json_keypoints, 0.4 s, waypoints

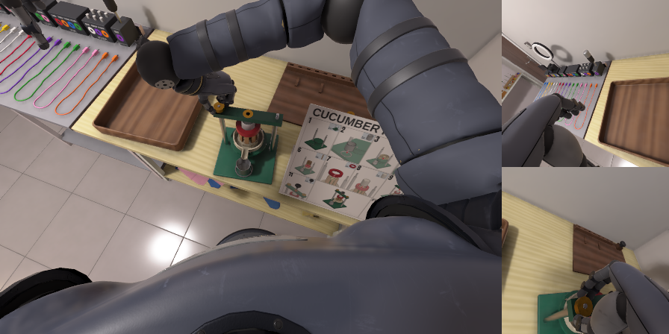R 501 -5 209, 0 0 -100, 53 -85 0, 25, tips 12 24 124, 22 61 125, 4 67 126, -10 43 56, -22 42 51. L 553 270 430, 0 0 -100, -97 -26 0, 96, tips 15 12 123, 21 -106 124, 4 -106 125, -13 -107 122, -28 -104 102. Base. Head -12 66. Camera 109 -12 654, 40 -9 -91, -21 -98 0
{"right": {"points": [501.1, -5.0, 329.1, 489.3, 13.8, 209.1, 513.4, -24.3, 209.2], "thumb": [11.8, 23.9, 124.2], "index": [22.4, 61.0, 125.0], "middle": [4.2, 66.9, 125.7], "ring": [-10.0, 43.2, 55.6], "little": [-21.8, 41.8, 50.7]}, "left": {"points": [552.1, 269.9, 549.9, 496.6, 254.6, 429.7, 608.6, 284.8, 430.1], "thumb": [15.1, 12.0, 123.1], "index": [21.1, -105.7, 124.2], "middle": [4.0, -106.2, 125.3], "ring": [-12.5, -106.9, 121.5], "little": [-28.1, -104.4, 102.2]}, "base": [0.0, 0.0, 0.000], "head": [-0.210, 1.153]}

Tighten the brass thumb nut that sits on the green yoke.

{"right": {"points": [499.9, -5.5, 329.4, 483.5, 20.5, 209.3, 516.7, -32.1, 209.5], "thumb": [14.2, 17.9, 123.9], "index": [22.7, 76.7, 124.8], "middle": [5.2, 75.0, 125.7], "ring": [-9.9, 40.6, 63.5], "little": [-20.9, 39.5, 57.4]}, "left": {"points": [551.1, 269.4, 550.5, 495.7, 254.2, 430.2, 607.7, 284.4, 430.8]}}
